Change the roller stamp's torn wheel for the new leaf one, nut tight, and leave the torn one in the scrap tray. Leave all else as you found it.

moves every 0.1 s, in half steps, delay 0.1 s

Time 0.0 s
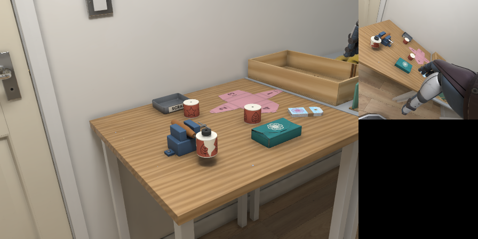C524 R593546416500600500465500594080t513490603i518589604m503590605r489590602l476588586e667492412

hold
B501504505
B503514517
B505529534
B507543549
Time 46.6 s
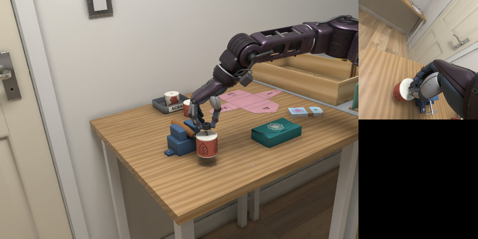C524 R511589438500600500400500501017t514522605i518552606m503552606r489546602l476547592e598545458

R498500496
R498502496
R498506498
R500508498
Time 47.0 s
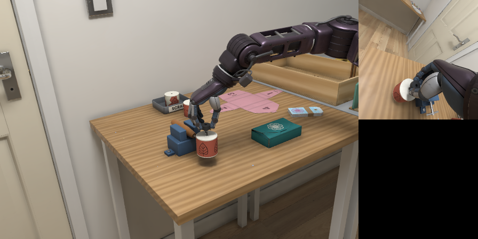C524 R510589438500600500400500501017t514522605i518552606m503552606r489546602l476547592e598545458

R500508498
R500508498
R500506498
hold
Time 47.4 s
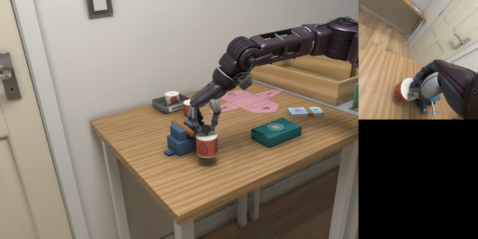C524 R510591438500600500400500501017t514522605i518552606m503552606r489546602l476547592e598546458

hold
hold
R500504496
R500506496
R500508498
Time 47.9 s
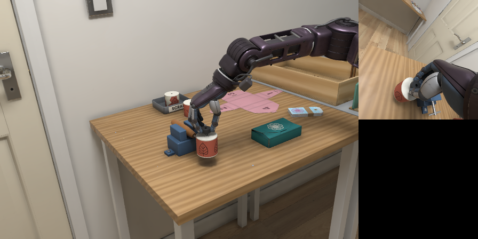C524 R511592438500600500400500501017t514522605i518551606m503551606r489546602l476547592e598546458

R500506498t499513497i500494498m500494497
hold
Rt499514496
Ri499494498
hold
Rm501494497
Rt500507499i500497499m500497499
R498502498500502500500t501500500i501500500m500500501
R506500490t500498500i500502500m500502500r500502500l500502500
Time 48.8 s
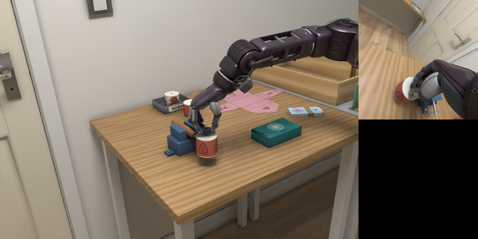C524 R511592438500600500400500501017t513521605i518551605m503552606r489546602l476547592e598546458

R519500474t500496500i500504500m500504500r500505500l500505500
R518498502500498500500t500494500i500509500m500509499r500513500l499512500
R502498564t499497500i500509500m501506498l500512500
R480498564r500511500l500509500
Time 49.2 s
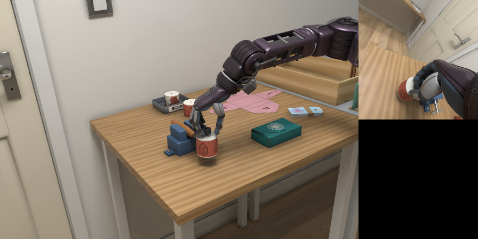C524 R513592438500600500400500501031t514517605i518560606m503561606r489554602l476555592e600547460

R464500487i499501499m500500499r500505500l501506500e466496481
R472500401t500501500i499499500m500498500e455472469
R505498358e467464471
R532496405
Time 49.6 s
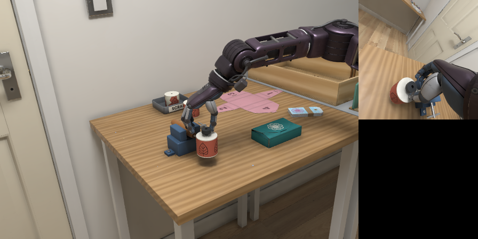C524 R509592429500600500400500501034t511515605i517562605m503561605r489561602l477563592e594544455

R543498525i500499500
R529500621
R496500652
R472502593
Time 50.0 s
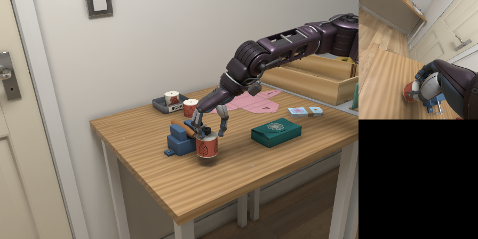C524 R514592439499600499400499501034t513517605i518564606m504564606r489563602l477563592e602547460

R459500475
R471498379
R504498344
R532498403t506506500e500468490
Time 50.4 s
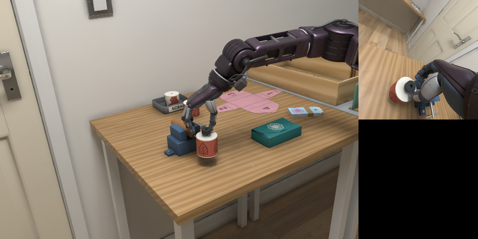C524 R508592433500600500400500501035t509513605i517561606m503561605r489562602l477563592e594544455

R543500527
R527500621
R494500650
R472502593
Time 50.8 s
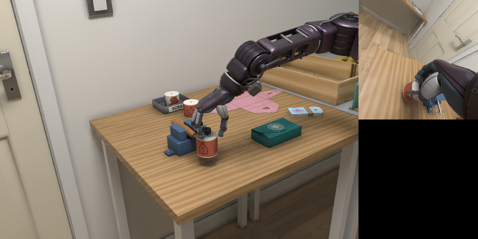C524 R514592439500600499400500501034t513518605i518564606m504564606r489563602l477563592e601546460

R459500475
R471498379
R504498344
R532498403t507506500
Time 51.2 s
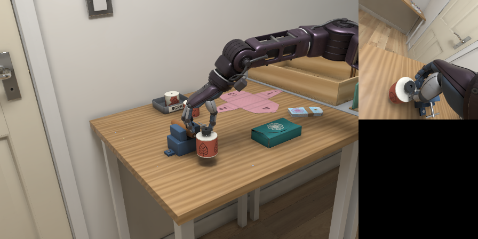C524 R508592433500600499400500501036t509513605i517561606m503561605r489562602l477563592e594543455

R543500525
R527500621
R496500652
R472502593e490514500
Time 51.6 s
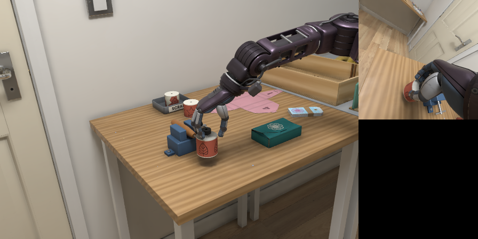C524 R513592444500600500400500501033t513518605i518563606m504563605r489562602l477563592e602546460

R459502475e459492477
R471498379
R504498344
R530498403
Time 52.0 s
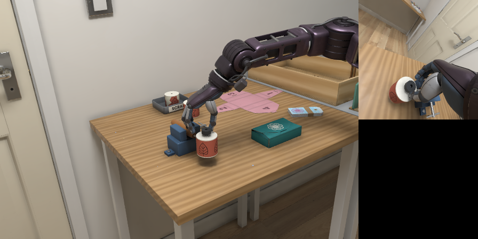C524 R508593433500600500400500501035t509513605i517561606m503561605r489562602l477563592e594542455

R543500525
R529500621
R496500652
R470502593
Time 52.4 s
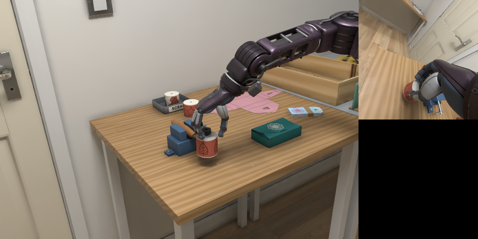C524 R514592439499600499400499501034t513518605i518565606m504565606r489563602l477563592e602545460

R459500475
R471498379
R504496346e467456467
R530498407e500464488
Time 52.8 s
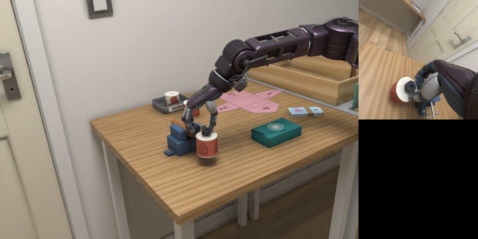C524 R509592429500600500400500501033t511515605i517561606m503561605r489562602l477563592e594542455

R543500525
R529500619
R496500652
R472502593
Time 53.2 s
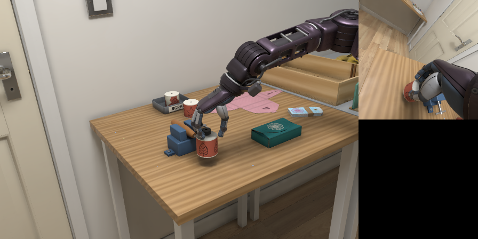C524 R514592439499600499400499501034t513518605i518564606m504565606r489563602l477563592e602544459

R459500475
R471498379
R504498344
R532498403
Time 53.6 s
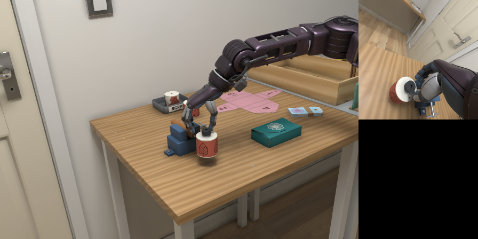C524 R509593429500600500400500501033t511515605i517561606m503561605r489562602l477563592e594541455

R543500525
R527500621
R494502652
R472502593e490520502
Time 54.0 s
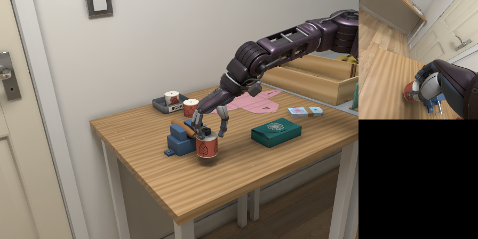C524 R513593443500600500400500501033t513518605i518563606m504563605r489562602l477563592e601544460

R459500477
R471498379
R504498344
R532498403
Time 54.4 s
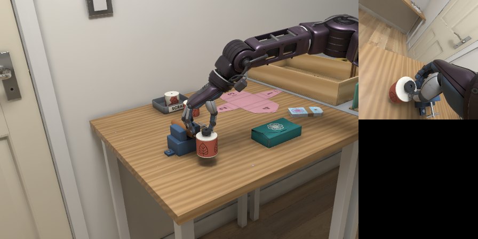C524 R508593433500600500400500501035t509513605i517561606m503561605r489562602l477563592e594540454

R543500525
R527500621
R494500652
R472502595
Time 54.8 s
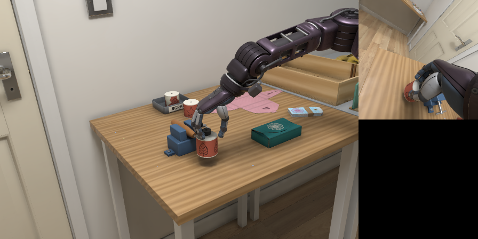C524 R514592439499600499400499501034t513518605i518564606m504565606r490563602l477563592e601544459

R459500477e459494477
R471498379
R504498344
R532498405
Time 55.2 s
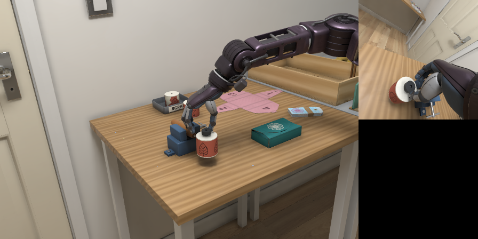C524 R509593429500600500400500501033t511515605i517561606m503561605r489562602l477563592e594540454

R543500525
R527500615
R495500638
R480502586
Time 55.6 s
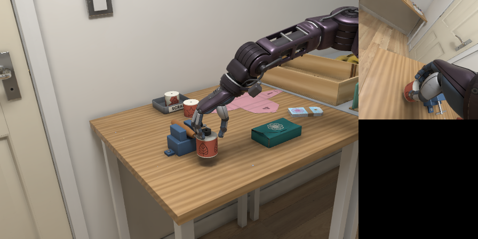C524 R514593438499600499400499501034t513518605i518564606m504565606r489563602l477563592e601542459

R486500488
R494498432
R499498450
hold
